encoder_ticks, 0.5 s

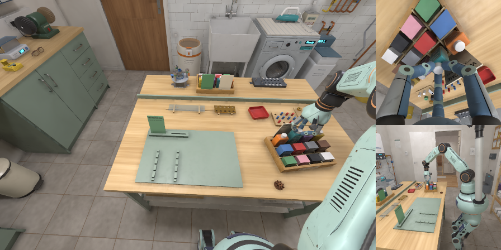R joints 30 33 86 3 55 -58, 475 -281 136, -1 -1 -100, 90 45 -1, 16, tips 0 -16 145, 14 8 145, -15 8 146. Torso joints 288. Base. Camera 47 214 683, 62 3 -78, 5 -100 0
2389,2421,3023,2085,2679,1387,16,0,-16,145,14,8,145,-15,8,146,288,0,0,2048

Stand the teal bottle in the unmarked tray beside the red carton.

2388,2448,3035,2087,2640,1386,2,0,-14,144,11,6,144,-12,6,145,288,0,0,2048
